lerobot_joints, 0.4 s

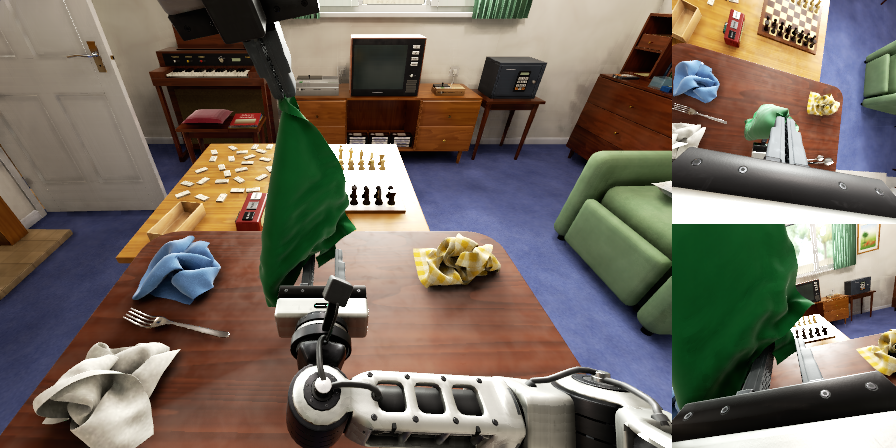R joints 42 13 -85 109 -46 -91 82, 468 17 958, 100 0 0, 0 -100 0, 31. L joints 130 30 -93 99 102 -82 72, 462 55 1210, 49 -17 -85, -4 -98 17, 2. Torso joints 396. Base. Head 0 37. Camera 127 0 1283, 80 0 -60, 0 -100 0
{"right_j1.pos": 42.5, "right_j2.pos": 13.1, "right_j3.pos": -85.0, "right_j4.pos": 109.4, "right_j5.pos": -46.3, "right_j6.pos": -90.8, "right_j7.pos": 82.0, "right_grip.pos": 28, "left_j1.pos": 129.8, "left_j2.pos": 29.6, "left_j3.pos": -92.7, "left_j4.pos": 98.6, "left_j5.pos": 102.3, "left_j6.pos": -81.7, "left_j7.pos": 71.6, "left_grip.pos": 1, "t1.pos": 396.0, "forward.pos": 0.0, "left.pos": 0.0, "turn_left.pos": 0.0, "pan.pos": 0.0, "tilt.pos": 37.1}

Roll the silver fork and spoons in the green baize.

{"right_j1.pos": 42.5, "right_j2.pos": 13.1, "right_j3.pos": -85.0, "right_j4.pos": 109.4, "right_j5.pos": -46.3, "right_j6.pos": -90.8, "right_j7.pos": 82.0, "right_grip.pos": 22, "left_j1.pos": 129.8, "left_j2.pos": 29.6, "left_j3.pos": -92.7, "left_j4.pos": 98.6, "left_j5.pos": 102.3, "left_j6.pos": -81.7, "left_j7.pos": 71.6, "left_grip.pos": 4, "t1.pos": 396.1, "forward.pos": -0.1, "left.pos": 0.0, "turn_left.pos": 0.0, "pan.pos": 0.0, "tilt.pos": 37.2}
